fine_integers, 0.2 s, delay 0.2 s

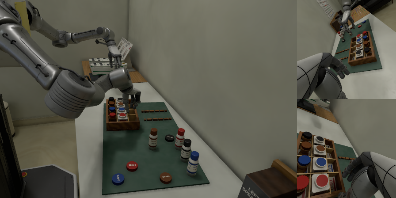R 567 -163 140, 3 1 -100, 74 68 3, 35, tips 14 25 134, 26 76 136, 6 76 135, -11 43 71. L 573 310 211, 0 0 -100, -34 94 0, 60, tips 12 -13 134, 26 -89 136, 7 -89 135, -11 -44 71. Base. Camera 310 -1050 636, 33 84 -43, 94 -34 7
56673,-16271,14017,12558,28575,309,3491,1435,2490,13405,2562,7612,13557,627,7591,13477,-1067,4314,7133,57287,30970,21106,5416,-30916,-3,5973,1244,-1295,13371,2556,-8913,13556,688,-8864,13506,-1114,-4392,7146,0,0,0

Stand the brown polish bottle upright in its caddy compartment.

60185,-26199,14060,16177,26856,98,3517,1399,2534,13415,2583,7612,13561,623,7602,13476,-1066,4315,7145,57293,30957,21132,5414,-30916,-15,5980,1275,-1287,13370,2552,-8939,13529,664,-8894,13480,-1112,-4392,7156,0,-5,-4
